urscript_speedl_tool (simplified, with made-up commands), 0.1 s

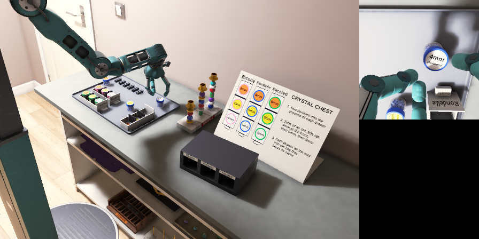R -96 799 1375, -1 100 0, 30 0 -95, 33, tips 0 -11 153, 47 27 153, -9 5 153. Base. Camera 1728, 2 57 82, 100 -3 0

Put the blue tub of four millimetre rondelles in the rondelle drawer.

speedl(in_tool([0.009, 0.003, 0.054, 0.00, 0.00, 0.00]), a=5)
rq_move(197)
set_thumb([0.000, 0.000, 0.000])
set_index([0.000, 0.000, 0.000])
set_middle([0.000, 0.000, 0.000])
set_base([0.000, 0.000, 0.00])
